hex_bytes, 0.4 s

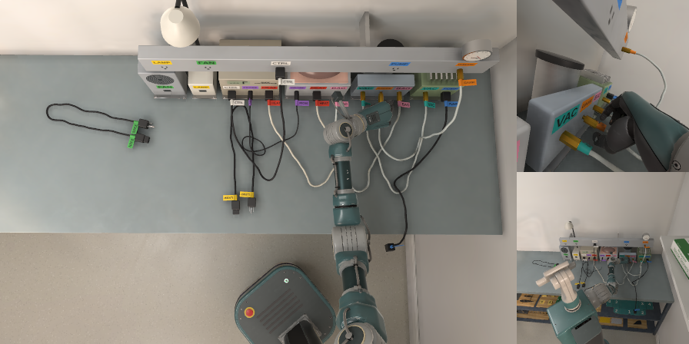R 401 1235 387, 38 80 46, 86 -49 13, 14, tips 15 26 124, 15 67 125, 7 44 74, -10 40 66, -21 39 60. Base. Camera 2125, 0 99 13, 100 0 0

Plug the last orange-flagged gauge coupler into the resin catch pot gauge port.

7E87FF7F079E7E87B4E297F27BE81B7F284181A800800800800800800800800800800800800
